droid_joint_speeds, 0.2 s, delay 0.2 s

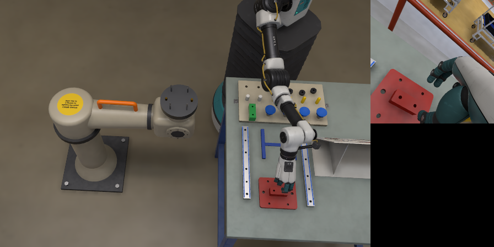R joints 62 30 45 4 -72 18, 619 -583 993, -1 0 -100, 77 -64 0, 50, tips 15 14 125, 24 79 125, 7 80 125, -10 40 66, -21 39 59. Torso joints 345. Base. Camera 801 -1271 2524, -36 30 -88, 61 79 2

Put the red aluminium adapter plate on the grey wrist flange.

[-0.02, 0.03, 0.15, 0.05, -0.07, 0.02, 0.48, 0.000, 0.000, 0.000, 0.000, 0.000, 0.000, 0.000, 0.000, 0.000, 0.000, 0.000, 0.000, 0.000, 0.000, 0.000, -0.087, 0.000, 0.000, 0.00]
